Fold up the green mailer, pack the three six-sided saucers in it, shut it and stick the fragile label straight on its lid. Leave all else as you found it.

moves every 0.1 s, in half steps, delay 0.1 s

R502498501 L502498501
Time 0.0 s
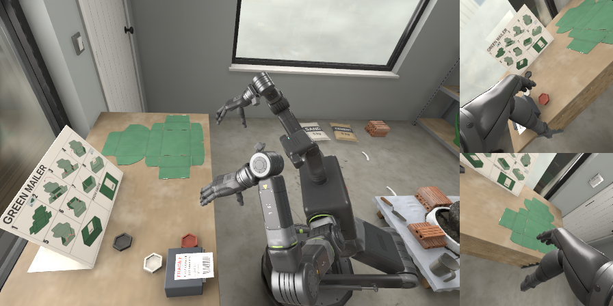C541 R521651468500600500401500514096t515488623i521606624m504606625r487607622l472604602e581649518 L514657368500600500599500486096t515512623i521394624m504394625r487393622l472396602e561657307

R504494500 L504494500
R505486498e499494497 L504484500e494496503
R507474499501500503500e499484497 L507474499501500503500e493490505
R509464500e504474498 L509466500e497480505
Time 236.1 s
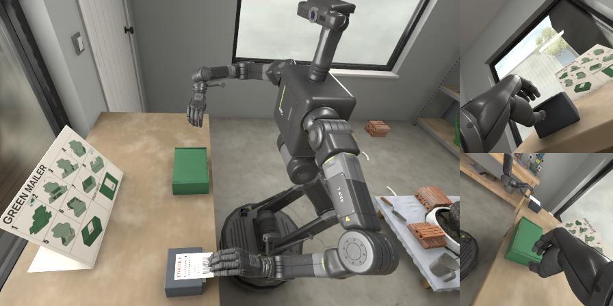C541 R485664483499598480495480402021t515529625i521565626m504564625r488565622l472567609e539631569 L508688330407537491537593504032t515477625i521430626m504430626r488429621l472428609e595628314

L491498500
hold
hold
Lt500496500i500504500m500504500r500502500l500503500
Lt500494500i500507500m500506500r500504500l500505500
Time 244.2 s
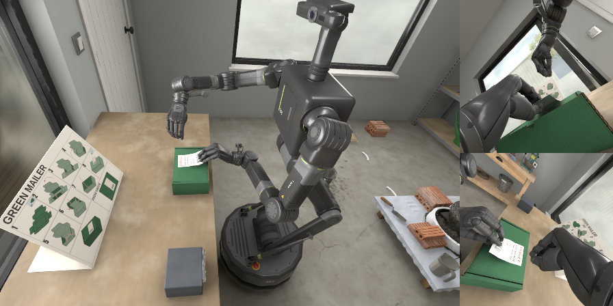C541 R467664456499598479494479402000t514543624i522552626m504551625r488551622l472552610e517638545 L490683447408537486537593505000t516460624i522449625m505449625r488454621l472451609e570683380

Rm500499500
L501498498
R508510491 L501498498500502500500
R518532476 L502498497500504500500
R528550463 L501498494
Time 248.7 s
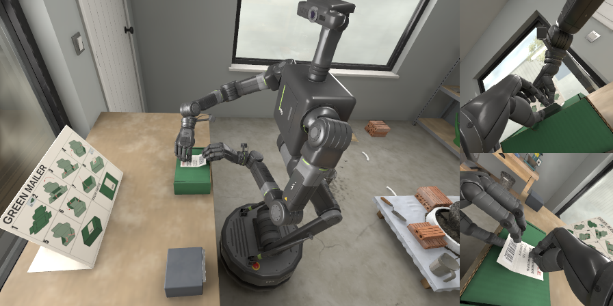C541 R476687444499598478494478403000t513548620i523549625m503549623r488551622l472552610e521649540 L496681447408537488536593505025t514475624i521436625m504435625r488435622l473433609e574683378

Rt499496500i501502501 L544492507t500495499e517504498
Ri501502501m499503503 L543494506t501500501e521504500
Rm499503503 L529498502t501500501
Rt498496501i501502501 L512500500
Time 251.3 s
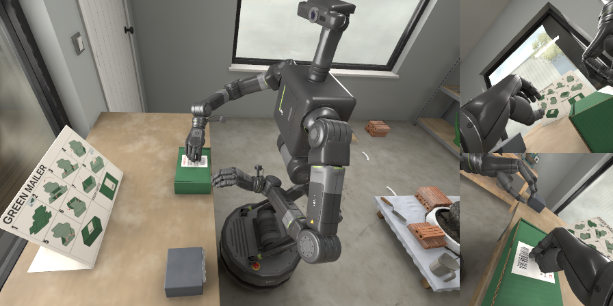C541 R487686445497598479489478403000t513551617i524547625m501554626r488551622l472552610e526650546 L508675403408537489537593505021t515471624i521436625m504435625r488435622l473433609e586664336

R546482508t499492502 L498500503
R541484505
R520504502
R503520499
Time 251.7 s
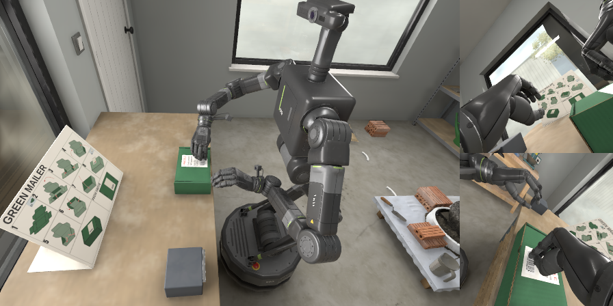C541 R494684446498598479489479403000t512546618i523546624m502553626r488551622l472552610e528649549 L508675403408537488537593505021t515471624i521436625m504435625r488435622l473433609e586664336

R498522499
R498514499
R499510502
R486496501
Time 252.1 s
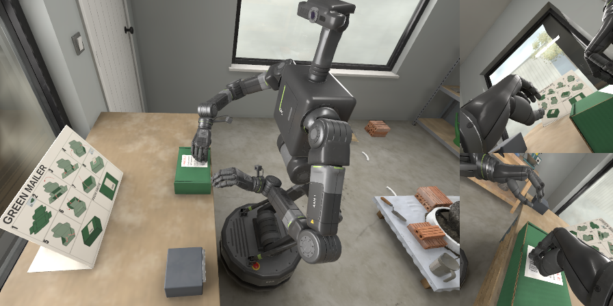C541 R494687445497598479489478403000t511545619i523546624m503551625r488551622l472552610e529650549 L508675403408537488537593505021t515471624i521436625m504435625r488435622l473433609e586664336

R468478500
R444474498m501499500
R427482495
R418492495m501498499
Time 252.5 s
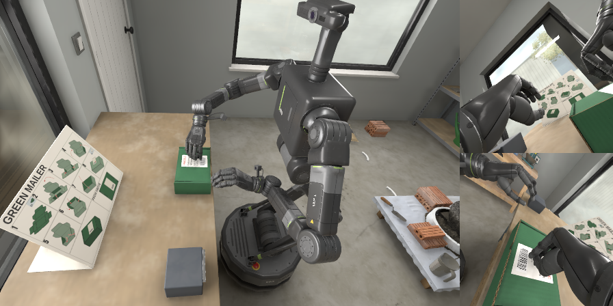C541 R484683445498598479489479403000t511545619i523546624m503552626r488551622l472552610e524648545 L508675403408537488537593505021t515471624i521436625m504435625r488435622l473433609e586664336

R418496495e465486464
R446506497
R478514499i501505502
R497520501
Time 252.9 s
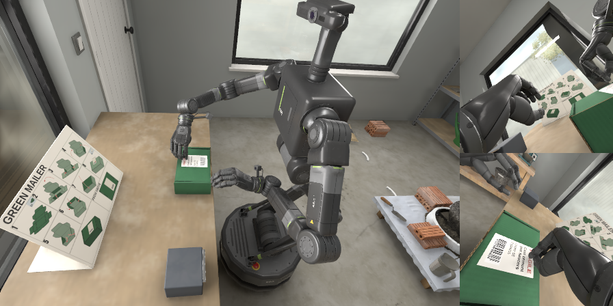C541 R472685444498598479489479403000t511545619i523547625m503552626r488551622l472552610e519647539 L508675403408537488537593505021t515471624i521436625m504435625r488435622l473433609e586664336

R502520501t500499501
R502514501
Ri499500500
hold
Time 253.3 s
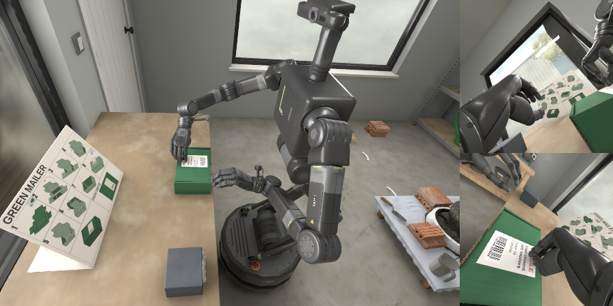C541 R472686444497598479489478403000t512544619i523550626m504551625r488551622l472552610e520648539 L508675403408537488537593505021t515471624i521436625m504435625r488435622l473433609e586664336

Ri499499500
hold
Ri499499500
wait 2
Ri500499500
Ri500499500 L501498503
hold
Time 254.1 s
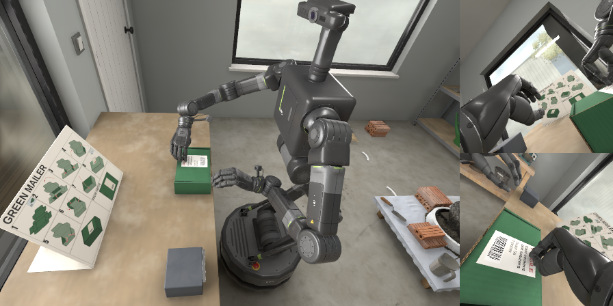C541 R472686444497598479489478403000t512544620i523550625m504551625r488551622l472552610e520648539 L508675403408537488537593505021t515471624i521436625m504435625r488435622l473433609e586664336

hold
Ri499499500
hold
R502496505t500497500i500501500m500502501r500502500l500502500 Lt500504500i500495500m500496500r500495500l500495500
R506456510t500485502i501511503m499513502r499513501l498511502 Lt500510500i500489500m500490500r500490500l500489500
R511424525t500470502i501527503m499525502r499524501l499524502 Lt500515500i500485500m500485500r500486500l500485500
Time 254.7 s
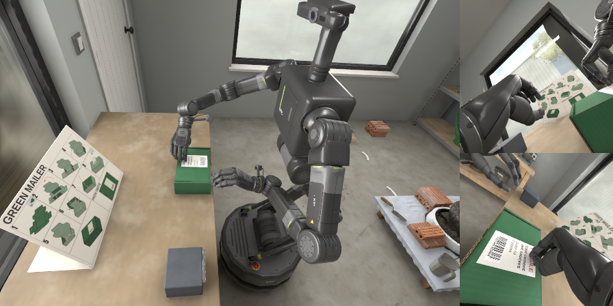C541 R472685445498598479489479403000t512543619i522550625m504552625r488552622l472553610e519647540 L508675403408537488537593505025t515473624i521433625m504433625r488433622l473430609e586665336

R524426555t501465502i501532501m500532500r500531499l500529500 Lt500517500i500483500m500484500r500487500l500486500
R537450581i499523499m501522499l500520499 Lm500489500r500488500
R543464595t501488500i498514497m501511498r501513499l501513498 Li500494500m500494500
R545472599t501497500i498506497l501507498 Ll500497500
